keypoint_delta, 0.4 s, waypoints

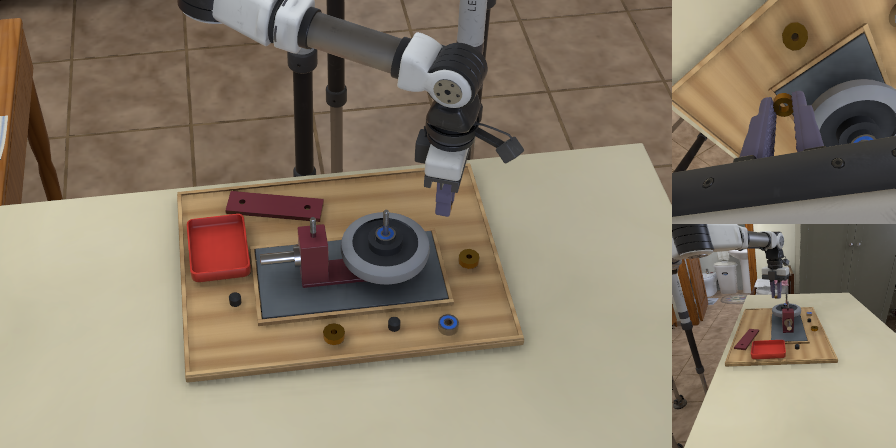R 141 1122 1107, 0 100 -1, -26 -1 -97, 18. Base. Camera 1227, -1 73 69, 100 1 0

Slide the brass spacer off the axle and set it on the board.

R524567516496500483506500517 B499500500
